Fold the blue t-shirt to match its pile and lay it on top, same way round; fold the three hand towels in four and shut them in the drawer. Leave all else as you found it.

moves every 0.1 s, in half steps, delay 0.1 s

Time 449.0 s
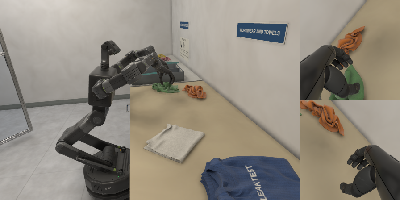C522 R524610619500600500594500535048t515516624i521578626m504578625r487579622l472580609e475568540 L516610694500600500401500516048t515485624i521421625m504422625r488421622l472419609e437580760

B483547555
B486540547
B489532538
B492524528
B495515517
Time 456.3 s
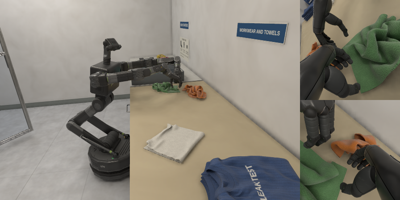C522 R553650698505600500600495501048t515516624i521578626m504578625r487579622l472580609e470601640 L557651734499600495515505599050t515486624i521421625m504421625r488420622l472418609e490605774

R498542496 L497540499
R498540496 L496538497
R497524499 L496524497
hold
R497508499
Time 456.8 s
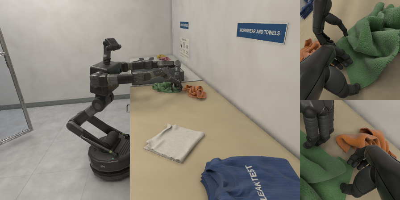C522 R553658698505600500600495501047t515516624i521578626m504578625r487579622l472580609e470606641 L557658734500600495515505599050t515486624i521421625m504421625r488420622l472418609e490609773

hold
Rt501499500
Rt501505500i500494500m500495500r500494500l500494500 Lt500494501i500506500m500506500r500506500l500505500
Rt500511500i500488499m500489500r500489500l500488500 Lt500489500i500511500m500511500r500511500l500511500
Ri500487500m500489501r500488500l500488500 Lt500488500i500512500m500512500r500512500l500512500
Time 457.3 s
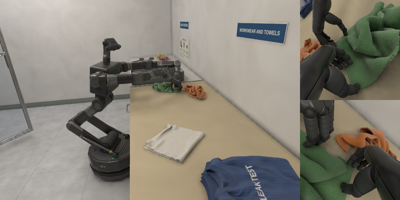C522 R553658698505600500600495501039t514519624i521573625m504573625r487573622l472574609e470606641 L557658735500600496515504599042t515484625i521426625m504426625r488426622l472424609e490609773

Rt501511500i500488500m500488500r500488500l500489500 Lt500488500i500512500m500512500r500512500l500512500
Rt501510500i500495500m500495500r500495500l500495500 Lt501489500i500505500m500505500r500505500l500505500
Rt501506501r500495500l500495500 Lt501490500i500506500m500505500r500506500l500506500
Rt502511497i500492498m500496499r500494500l500494500 Lt501494499i500505499m500503499r500507500l500507500
Rt503523491i499484495m500491497r500493500l500493500 L497508499t503483494i500513496m500508498r500508500l500508500
